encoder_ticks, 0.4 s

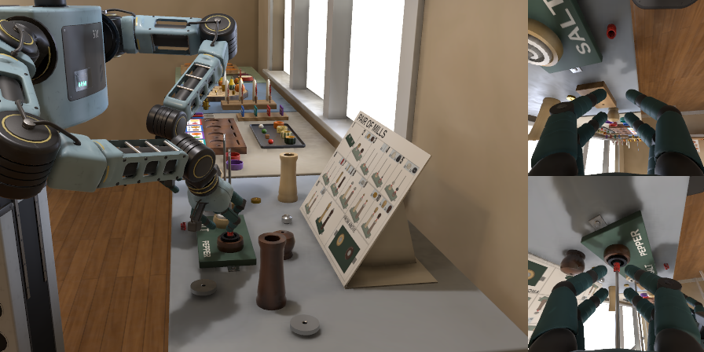R joints 50 58 -77 116 -101 43 62, 413 -74 103, 14 63 -76, -98 22 0, 22, tips 18 -19 131, 19 19 131, -19 19 131, -19 -19 131. L joints 93 11 -124 119 -94 93 -73, 281 143 101, 1 58 -81, -100 2 0, 24, tips 18 20 131, 19 -20 131, -19 -20 131, -19 20 131. Torso joints 754. Base. Camera 606 -1130 542, -10 95 -31, 99 11 1
2615,2703,1171,3371,900,2537,2756,22,18,-19,131,19,19,131,-19,19,131,-19,-19,131,3105,2178,637,3405,982,3111,1221,24,18,20,131,19,-20,131,-19,-20,131,-19,20,131,754,0,0,2048

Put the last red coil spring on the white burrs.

2615,2703,1171,3371,899,2537,2756,22,18,-20,131,19,19,131,-19,18,131,-19,-19,131,3066,2003,602,3327,905,3139,1117,24,18,21,131,19,-20,132,-19,-20,131,-19,20,131,754,0,0,2048
